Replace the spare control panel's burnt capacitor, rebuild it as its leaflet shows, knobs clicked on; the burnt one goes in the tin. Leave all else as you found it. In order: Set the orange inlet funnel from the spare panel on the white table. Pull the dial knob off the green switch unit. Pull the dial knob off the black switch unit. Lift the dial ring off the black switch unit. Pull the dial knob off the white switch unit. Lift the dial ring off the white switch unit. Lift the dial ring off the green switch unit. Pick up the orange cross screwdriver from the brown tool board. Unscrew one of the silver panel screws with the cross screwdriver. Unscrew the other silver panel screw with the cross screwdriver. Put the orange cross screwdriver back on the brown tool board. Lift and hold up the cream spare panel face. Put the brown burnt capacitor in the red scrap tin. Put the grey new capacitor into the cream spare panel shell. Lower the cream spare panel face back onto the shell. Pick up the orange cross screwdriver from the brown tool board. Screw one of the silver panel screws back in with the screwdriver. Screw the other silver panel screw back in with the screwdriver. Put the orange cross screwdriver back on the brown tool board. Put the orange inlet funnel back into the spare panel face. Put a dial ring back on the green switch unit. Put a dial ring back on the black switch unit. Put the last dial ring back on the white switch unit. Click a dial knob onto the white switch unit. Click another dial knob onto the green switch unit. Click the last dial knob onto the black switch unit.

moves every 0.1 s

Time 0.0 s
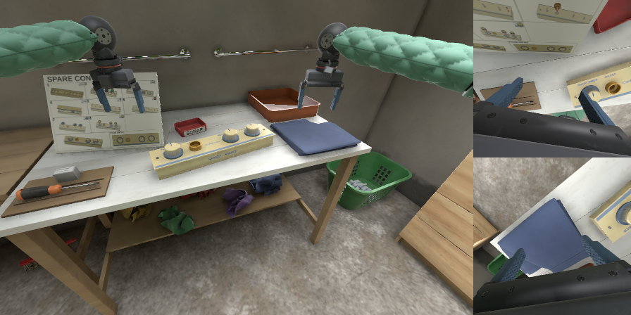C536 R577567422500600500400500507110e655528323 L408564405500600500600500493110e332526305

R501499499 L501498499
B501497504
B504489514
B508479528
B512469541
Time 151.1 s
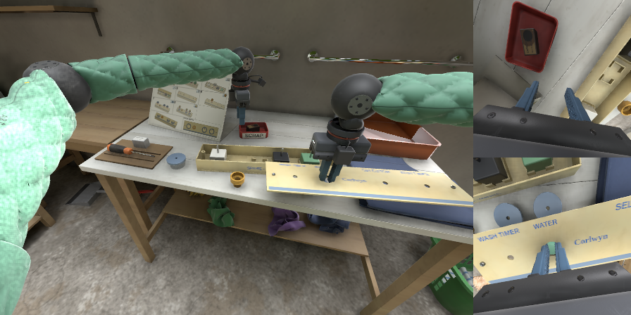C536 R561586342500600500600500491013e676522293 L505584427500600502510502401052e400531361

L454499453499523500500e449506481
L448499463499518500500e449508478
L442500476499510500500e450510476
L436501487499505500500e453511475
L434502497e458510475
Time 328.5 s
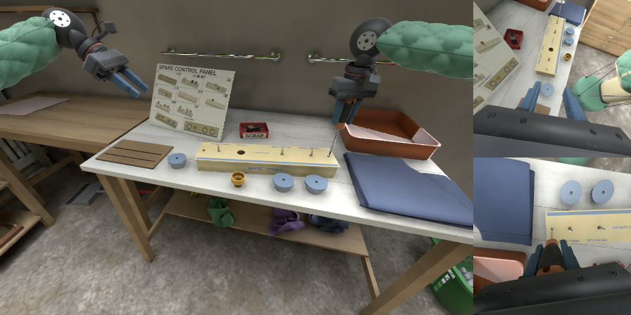C536 R583564385500600500402500478033e675523298 L434543393571571494492500400044e325550301

R502499499500445500500e498507506
R502499499500445500500
R502498500500445500500e498507506
R502499500500445500500
R502499500500445500500
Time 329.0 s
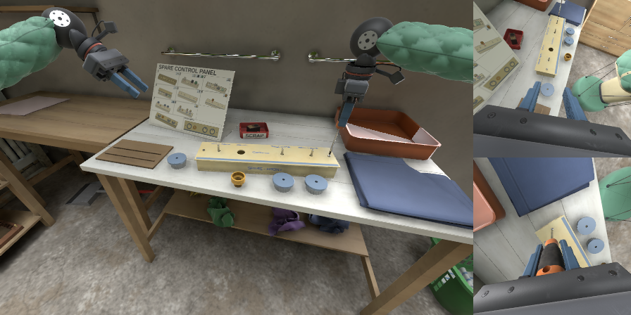C536 R584564385500600500470500405033e675526299 L434543393571571494492500400044e325550301

R501499500500445500500e498509507
R501499500500445500500
R500499500500445500500e498507506
R500500500500444500500
R500498501500444500500e497507507
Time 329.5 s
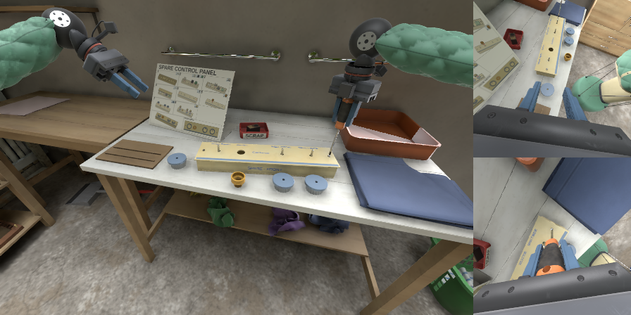C536 R584564385500600500567499425033e675531301 L434543392571571494492500400044e325550301

R500499500500444501500
R500499500500444501500e497506506
R500500499500449500500
R500501499501468500500
R500505499500492500500
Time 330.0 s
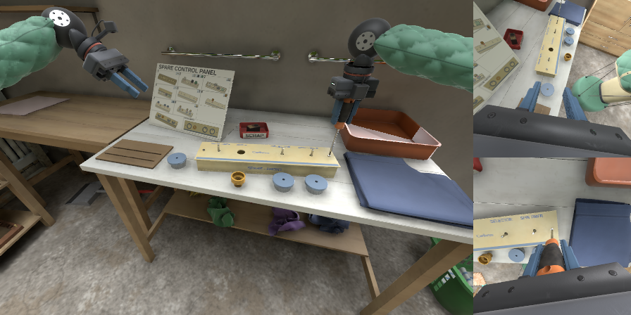C536 R583565386500600500600500506033e675533302 L434543392571571494492500400044e325550301

R501504499500521500500
R502502499500543500500e499497501
R502502498500553500500
R502502498500555500500e498494501
R502502498500556500500
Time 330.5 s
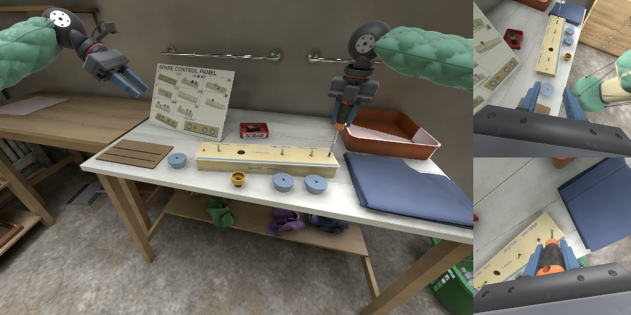C536 R584566386500600500580500440033e675531301 L434543393571571494492500400044e325550301

R502502498500556500500
R501502498500555500500e498495501
R501502498500556500500
R501502497501556500500
R500502497501556500500e498495501
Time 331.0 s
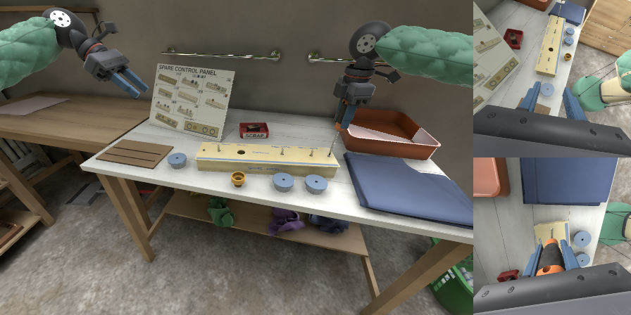C536 R584566385500600500490500400033e675528300 L434543393571571494492500400044e325550301

R500502498500555500500
R500502498500556500500
R500502498500555500500e497494502
R500502498500556500500
R500502499500555500500
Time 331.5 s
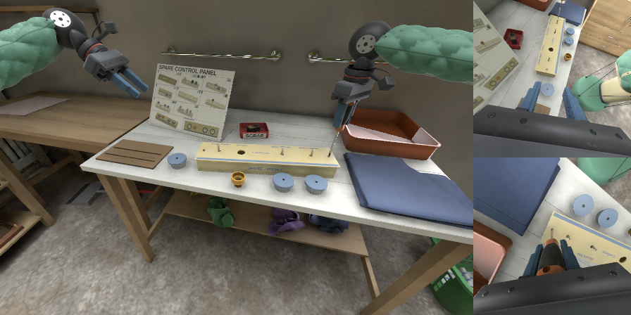C536 R583566385500600500410500455033e675524299 L434543393571571494492500400044e325550301

R500502499500557500500e496494503
R500502499500555500500
R499502499501555500500e496493503
R499502499500555500500
R500502500500555500500e495491503
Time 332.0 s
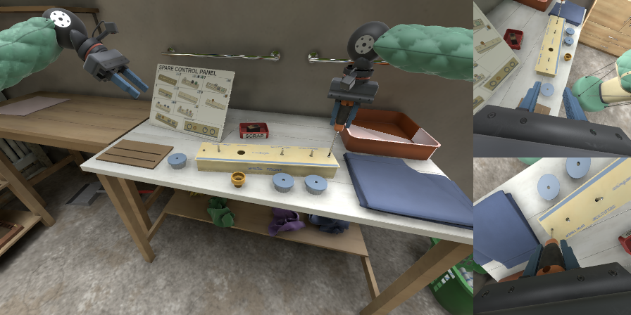C536 R583566385500600500416500554033e674521298 L434544393571571494492500400044e325550301

R500502500500555500500
R500502500500555500500
R501502500500552500500e496494503
R501502500500536500500
hold
